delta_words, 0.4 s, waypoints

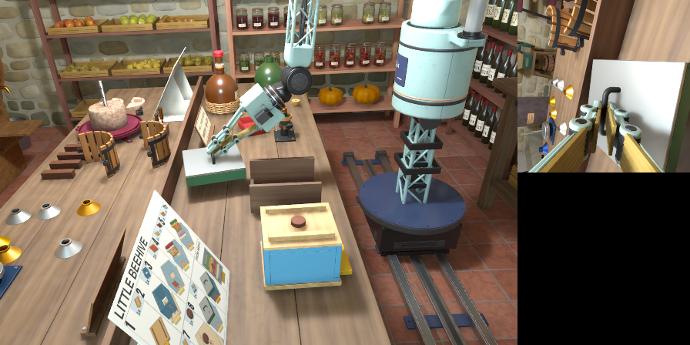R -167 588 1161, -78 60 -17, 58 80 13, 8. Base. Camera 706, -2 50 86, 100 4 0

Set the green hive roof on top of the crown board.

R right 44 up 89 near 72 cw 1 close 8 B500500500
